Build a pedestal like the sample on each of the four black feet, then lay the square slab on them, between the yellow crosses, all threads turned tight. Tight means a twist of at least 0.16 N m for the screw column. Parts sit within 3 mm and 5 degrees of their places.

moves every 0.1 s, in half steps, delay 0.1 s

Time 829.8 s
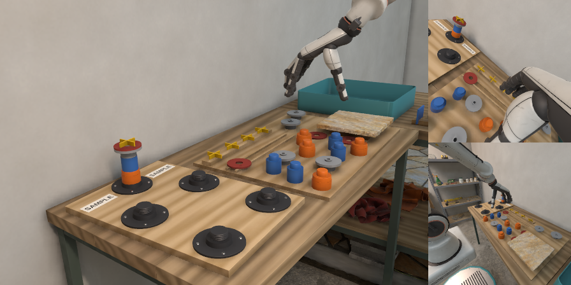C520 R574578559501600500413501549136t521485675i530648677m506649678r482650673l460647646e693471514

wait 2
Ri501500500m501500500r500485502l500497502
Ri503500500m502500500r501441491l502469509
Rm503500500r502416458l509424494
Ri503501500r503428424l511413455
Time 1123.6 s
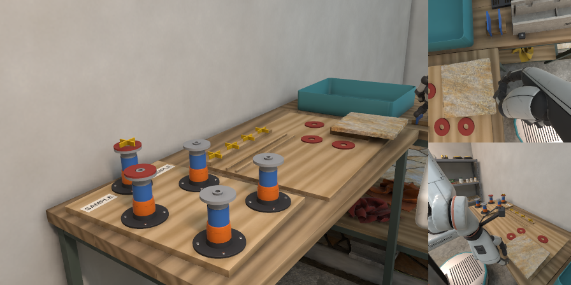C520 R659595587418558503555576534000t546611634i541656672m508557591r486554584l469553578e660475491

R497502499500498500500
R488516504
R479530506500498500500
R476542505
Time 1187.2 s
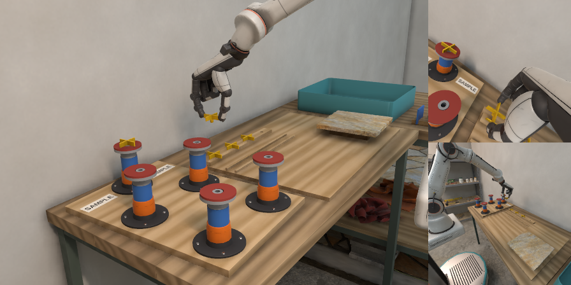C520 R494589548500600500420500560031t522531676i521603678m509564589r486560580l469559572e608483488

R448488408
R449488409
R448488408
R450488409
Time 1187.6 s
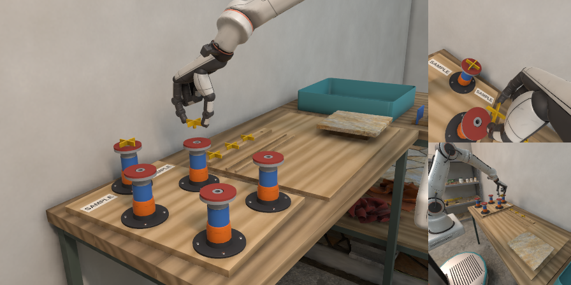C520 R482586528500600500419500559031t522531676i521603678m509564589r486560580l469559572e604484482

R449488409498498501500
R449488409
R449488411
R451488410
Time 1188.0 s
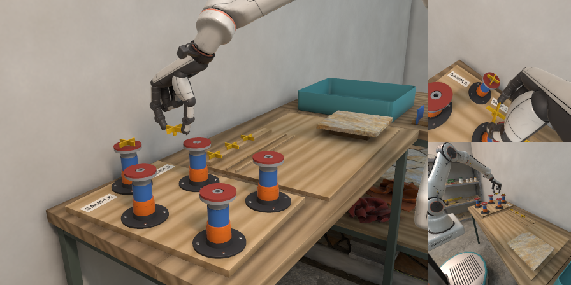C520 R470584508500600500419500559031t522531676i521603678m509564589r486560580l469559572e597488476

R451492410
R451498410
R453512414498498501500
R460524428
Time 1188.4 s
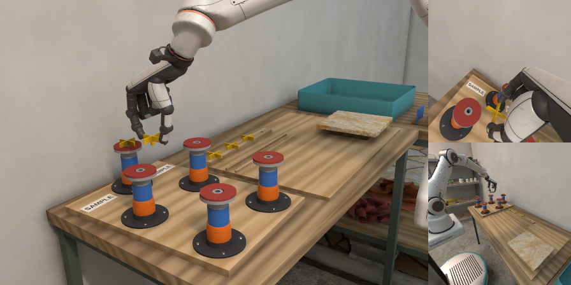C520 R459584488500600500419500558031t522531676i521603678m509564589r486560580l469559572e589494469

R473534451
R488536475
R498524492
hold
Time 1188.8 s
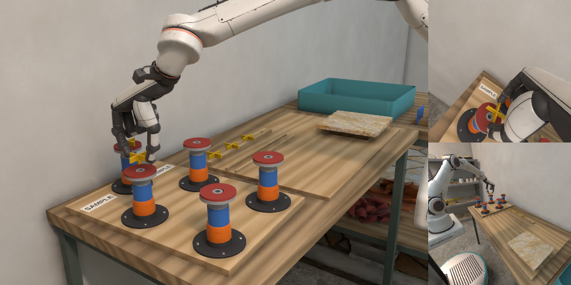C520 R454592481500600499419500558031t522531676i521603678m509564589r486560580l469559572e584499466

R504496503
R503496501500500500500
hold
R503498501
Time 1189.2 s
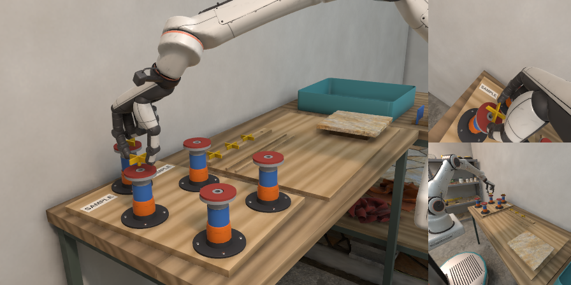C520 R454592481500600499419500558031t522531676i521603678m509564589r486560580l469559572e584499466

hold
hold
R504498503
R505498506
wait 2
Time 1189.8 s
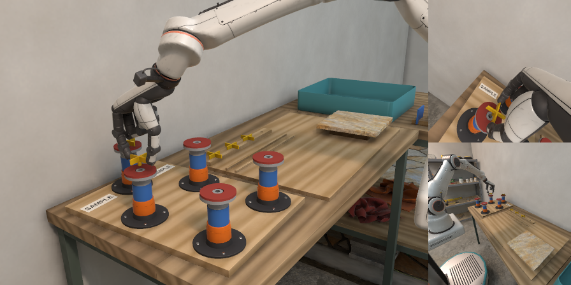C520 R455592482500600499419500558031t522531676i521603678m509564589r486560580l469559572e584498467

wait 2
R503500496
R504504494
R504506494
R504508498
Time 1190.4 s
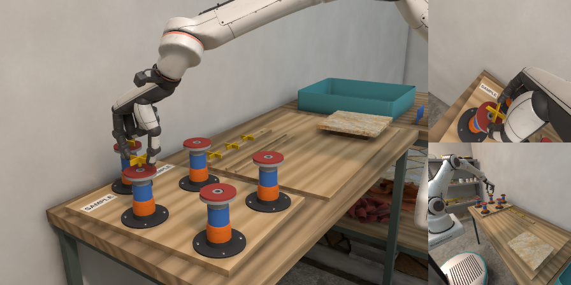C520 R455593481500600499419500558031t522531676i521603678m509564589r486560580l469559572e584499466

R503506501
R503504501
R503502501
R503502501
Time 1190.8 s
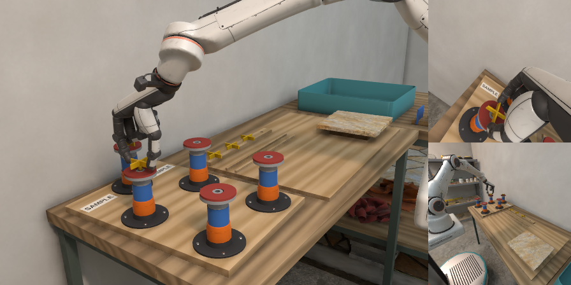C520 R455594481500600499419500558031t522531676i521603678m509564589r486560580l469559572e584499466

R503502501t499511498r499501499
R503504501
hold
hold
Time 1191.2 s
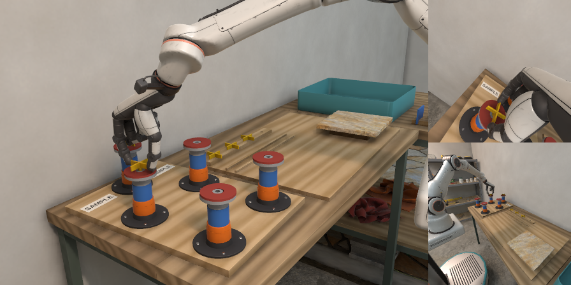C520 R455596481500600499419500558031t520531676i521603678m509564589r485561579l469559572e583499466

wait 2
Rt501508499i501491499
R503498501500502500500t500503500i500497500
R503496501t500499500i500501500
R503494501500498500500t500499500i500501500
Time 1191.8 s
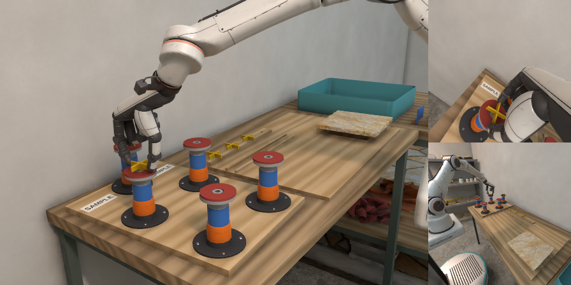C520 R455596481500600499419500559032t520530677i521604678m509564589r485561579l469559572e583500466

R503488501t500498500i500502500
R503482501t500498500i500502500
R503472501t500494500i500505500m500499502r500499501l500499501
R503466501t501491500i500508500m500499508r500499505l501498505
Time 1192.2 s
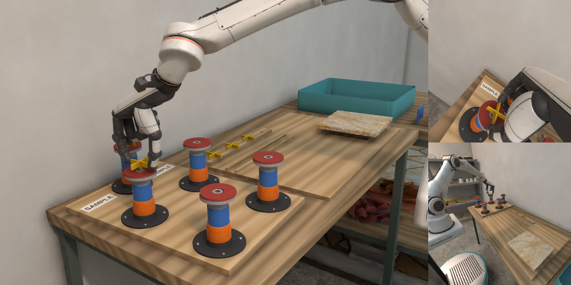C520 R455593481500600499418500558036t520528677i521606678m509564589r485561579l469559572e584499466

R503476501i500506500m500499508r500498505l500498505
R504492500m500500509r500498510l501498508
Rm500500508l501499505
Rm500499507r500500505l501500504
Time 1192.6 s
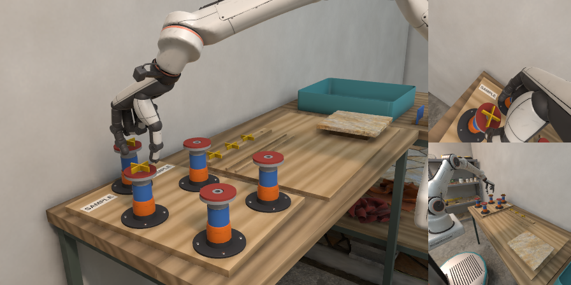C520 R455590481500600500418501558046t521520677i521613678m509563599r486558588l469556579e585498466

R504494503r500500503l501500502
R509482513r500500503l500500502
R520468531m500500501l500500502
R535470557501500502500l501500502
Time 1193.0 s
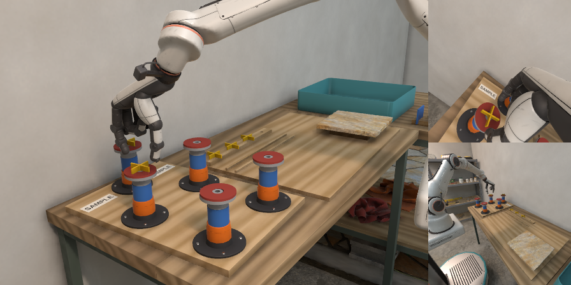C520 R456587483500600500418500558046t521519677i521613678m509562605r486558593l469556583e587496467

R545482578
R551496591500502500500l501499501
R551504591
R555508593
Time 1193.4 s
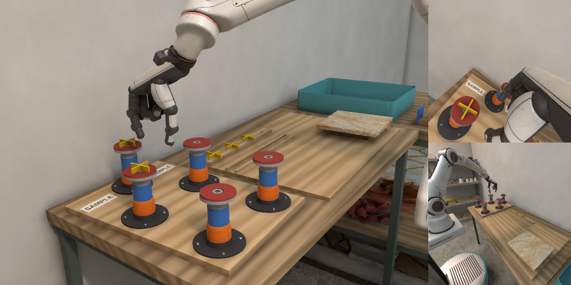C520 R465585500499600500419500558046t521519677i521613678m509562605r486558593l470556584e595489474

R554508591
R555510593
R554512592
R553510594
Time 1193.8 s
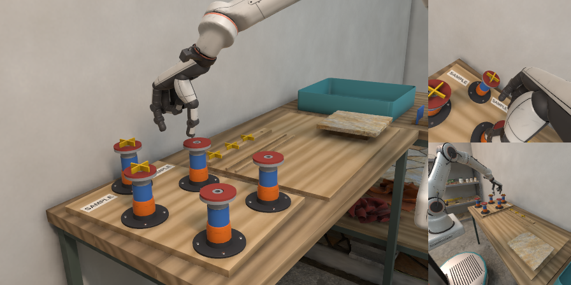C520 R476587519500600500419500558047t521519677i521613678m509562605r486558593l470555584e601486480

R553510594502502499500
R552510592
R554510591
R555510593
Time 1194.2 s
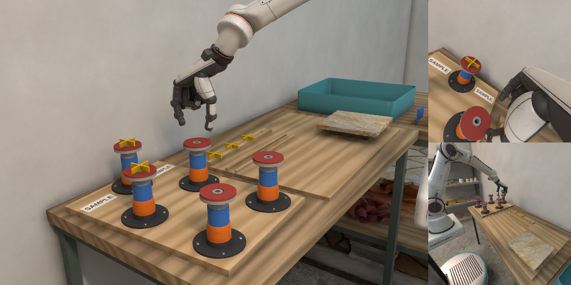C520 R488590540500600500419500559047t521519677i521613678m509562605r486558593l470555584e605485487

R554512591
R552512592
R555510593500502500500
R554510591
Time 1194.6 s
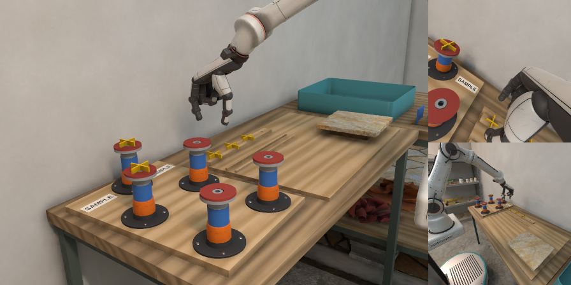C520 R499593560500600499419500559047t521519677i521613678m509562605r486558593l470555584e608485494

R551510591
R552510592
R554512591502502499500
R553512590
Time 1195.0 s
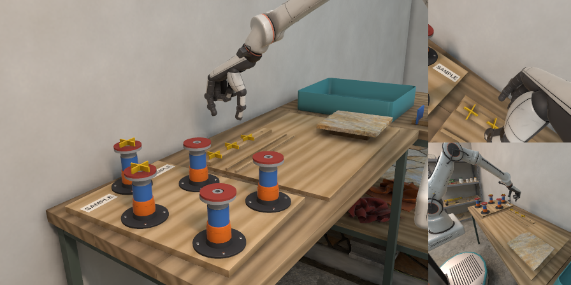C520 R511596580500600499419500559047t521519677i521613678m509562605r486558593l470555584e610488503

R553520590
R550528587
R548542579
R539558565503502501500
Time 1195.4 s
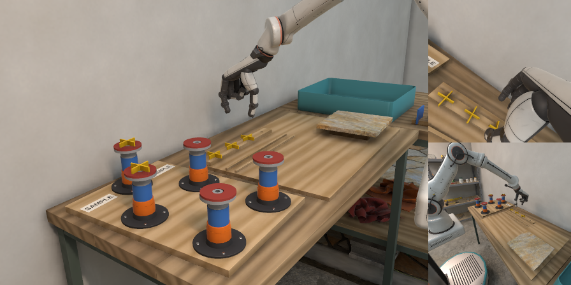C520 R522601600500600499420501559047t521519677i521613678m509562605r486558593l470555584e611494514

R528566548
R518562527
R509548509
R503528501
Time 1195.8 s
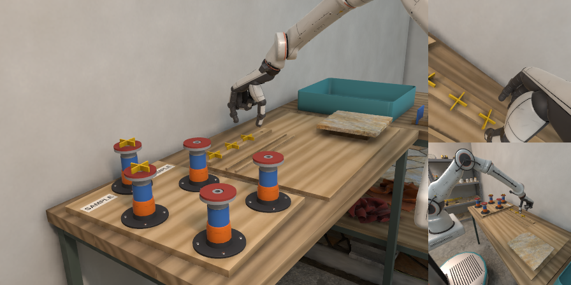C520 R527615609500600499420500560047t521519677i521613678m509562605r486558593l470555584e610500521

hold
hold
hold
hold
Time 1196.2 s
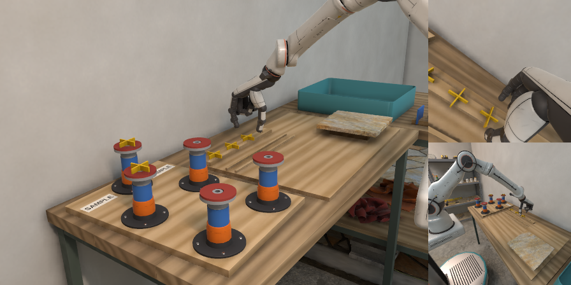C520 R527617609500600500420500560047t521519677i521613678m509562605r486558593l470555584e609501521

hold
R500498496
R499498494
hold
hold
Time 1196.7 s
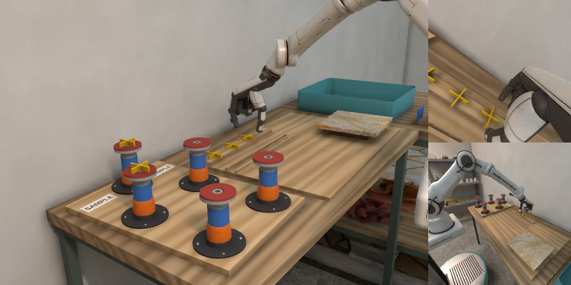C520 R527617609500600500420500560047t521519677i521613678m509562605r486558593l470555584e609501521

R502522499t500502500i500498500
R503542501t500506500i500495500
R502544499
R502526499500502500500t500505500i500495500
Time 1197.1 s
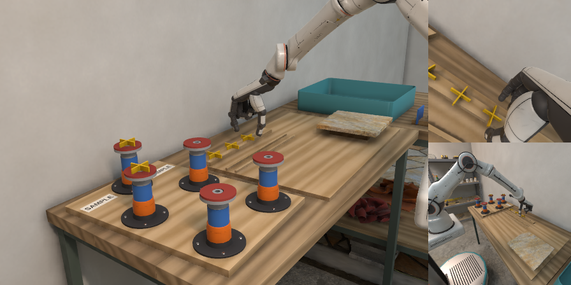C520 R527624609500600500420500560042t521523677i521610678m509562605r486558593l470555584e608504523

R504510498t500504500i500495500
R502502499t500504500i500495500
Rt500504500i500495500
R501498497t500505500i500495500
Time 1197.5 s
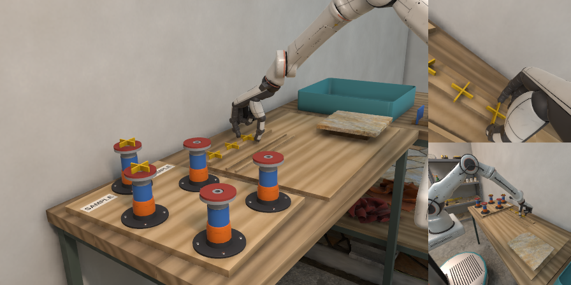C520 R527626609500600500420500561034t521528677i521604678m509562605r486558593l470555584e607505523

Rt501500500i500499500
Rt501504499i500497499m500500499
Rt501508499i501492499m500500496r500500496l500501497
Rt500511498i501489498m500499495l501501496
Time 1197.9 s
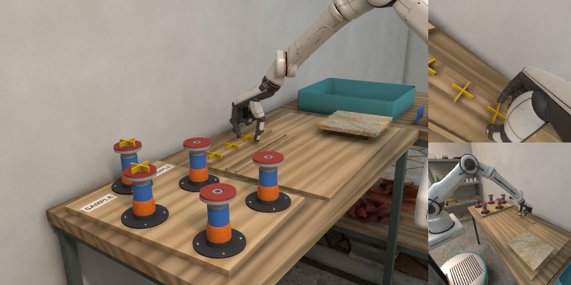C520 R527626609500600500421500561032t522529676i521603678m509562604r486557593l470556584e607504523

R502494499m500500495r500500496
R502474499t500511498i501489498m500500495r500500496l501501496
R501450497m500500496r500500496
R499428489m500500496r500501496l501501497
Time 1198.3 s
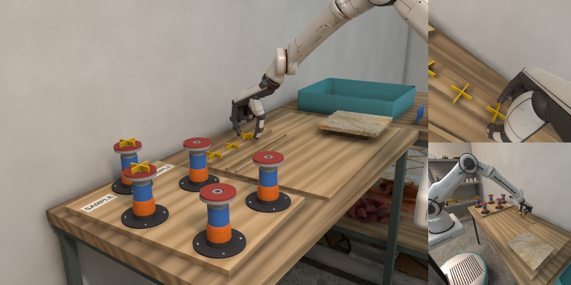C520 R527621609500600500421500561030t521530676i521602678m509562597r486557587l470557578e609502522

R497416479m500500496r500501496l500501497
R494418456
R490424434499498498500m500500496r500501496l500501497
R487442415
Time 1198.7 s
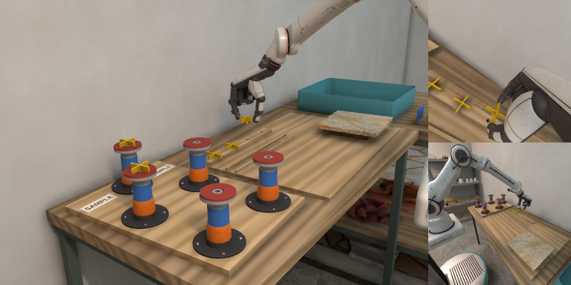C520 R526604600500600500420500561030t521530676i521602678m509562593r486558583l469558575e613492512

R484458405m500501497r500501497l500501497
R484472394
R483480393m500502498r499502498
R483486393497498499500
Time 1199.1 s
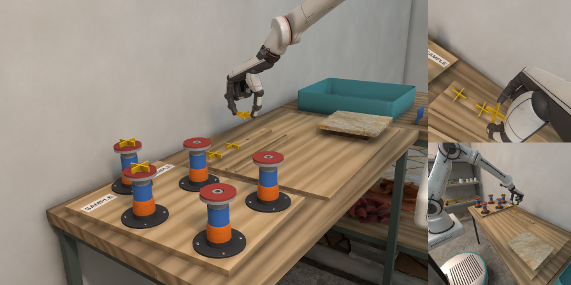C520 R522597579500600501420500561031t521530676i521602678m509563590r486559580l469559572e616483499

R483488393
R484488392
R484488394
R484488394
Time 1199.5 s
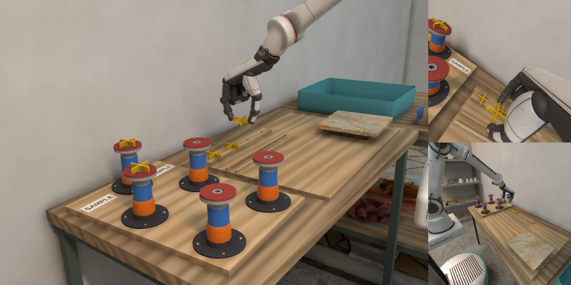C520 R518594556500600501420500560031t521530676i521602678m509564589r486560580l469559572e620478487

R484488394
R484488394498498501500
R483488393
R485488393497498499500
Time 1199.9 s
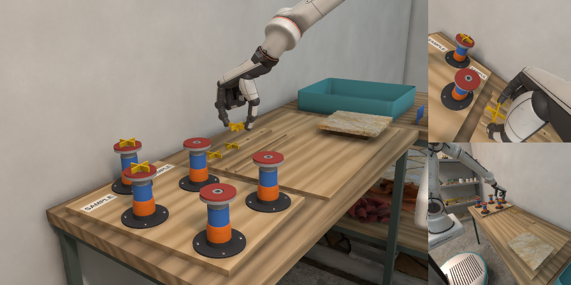C520 R514592533500600501420499560031t521530676i521602678m509564589r486560580l469559572e624475479

R484488392
R483488393
R484488394
R484488396
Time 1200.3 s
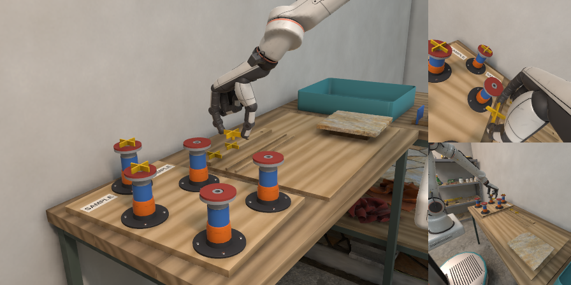C520 R510589510500600501419499559031t521530676i521602678m509564589r486560580l469559572e627474472

R486488395
R486490395
R484488396497498499500
R484488396
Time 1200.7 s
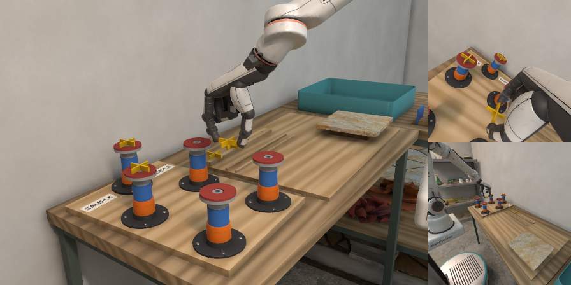C520 R506587487500600501419499559031t521530676i521602678m509564589r486560580l469559572e627473468

R485490398
R485492398
R484494396497498499500
R484504401
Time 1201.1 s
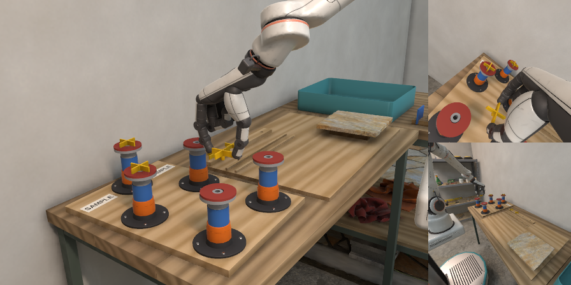C520 R502585464500600501419499559031t521530676i521602678m509564589r486560580l469559572e623474463

R488516412
R492528439
R496532464
R501522488
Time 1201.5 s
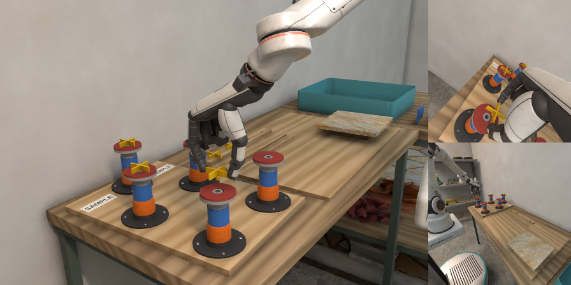C520 R499590449500600501419500559031t521530676i521602678m509564589r486560580l469559572e617477458

R502506499
hold
hold
hold
hold
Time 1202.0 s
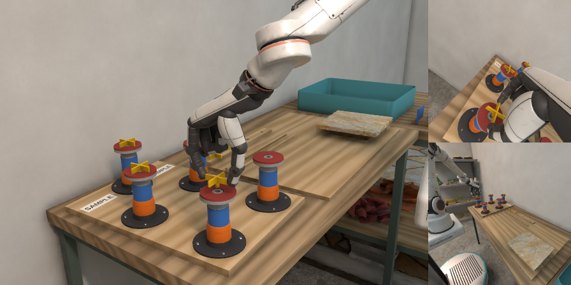C520 R499591449500600500419500558031t521530676i521602678m509564589r486560580l469559572e617477458

R504498503
R504498504
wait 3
R503500501
R500504500
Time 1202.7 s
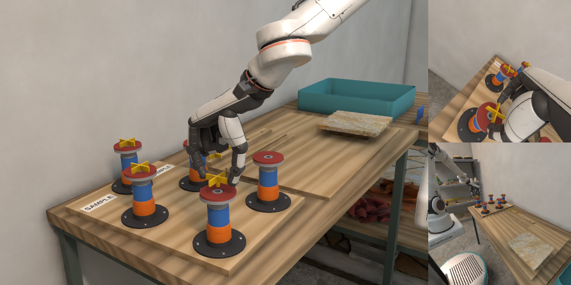C520 R499591449500600500419500558031t521530676i521602678m509564589r486560580l469559572e617477458

R500510500
R501510502
R503508501
R503504501
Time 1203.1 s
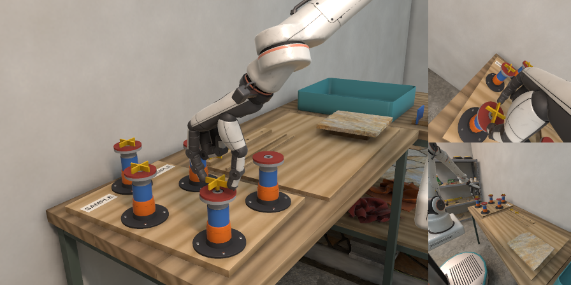C520 R499594449500600500419500558031t521530676i521602678m509564589r486560580l469559572e616478458

R503504501
R503502501
R503502501
R503504501
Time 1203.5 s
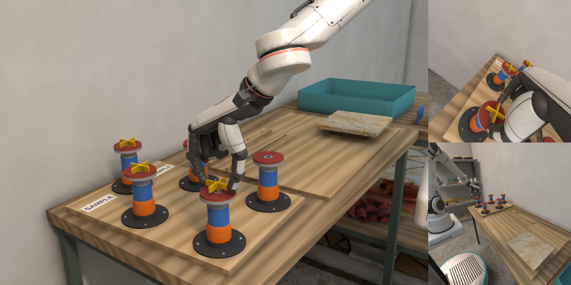C520 R499595449500600500419500558031t521530676i521602678m509564589r486560580l469559572e615478458

hold
hold
hold
Rt501505499i501494499
R501498502500502500500t500499500i500499500
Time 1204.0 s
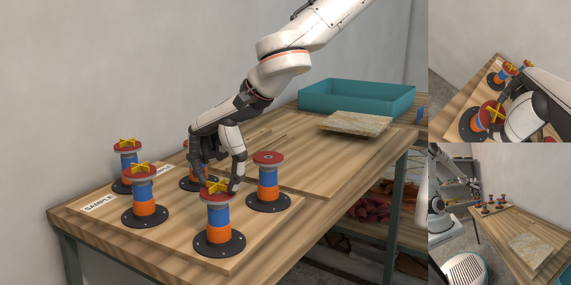C520 R499596449500600500419500558032t521530676i521602678m509564589r486560580l469559572e615478457

Ri500501500
R503494501500498500500t500499500i500502500
R503488501t500499500i500503500
R503482501t500497500i500503500
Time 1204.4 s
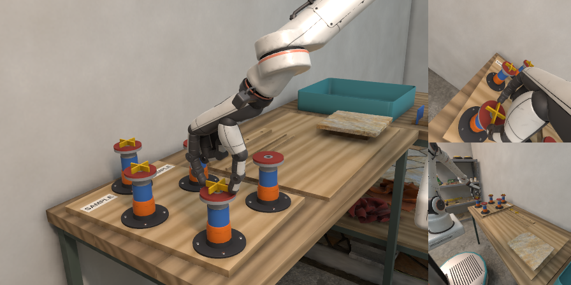C520 R499595449500600500419500558035t521528676i521605678m509564589r486560580l469559572e615478458

R503474501t500492500i500508500m500499506r500500504l501498504
R503468501t500492500m500499508r500498505l500498504
R503476501i500506500m500499508r500497510l501497508
Rm500500509l500499505
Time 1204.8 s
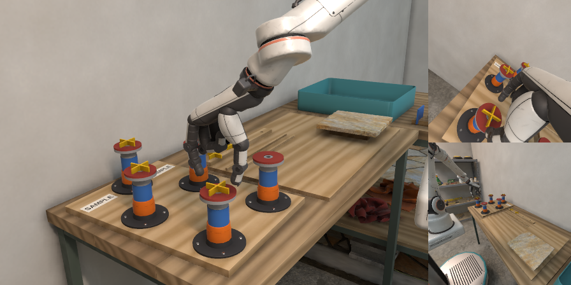C520 R499589449500600500419500558046t521520676i521613678m509563597r486558585l469557577e618477458

Rm500499508r500500505l501500505
Rr500500503l501500502
R502496504m500500503r500500503l501500502
R503482516l500500502
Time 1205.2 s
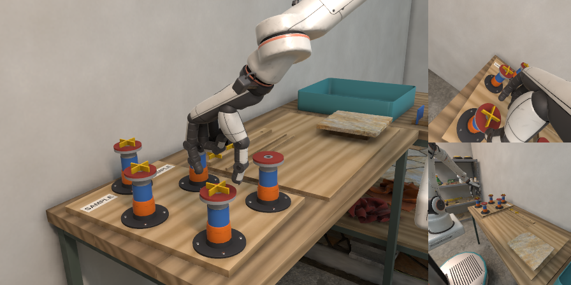C520 R499589449500600500419500558047t521519676i521613678m509562605r486557592l470556582e618477458

R505470538r500500502l500500502
R507472568
R510486593l501499501
R512498606l501499501
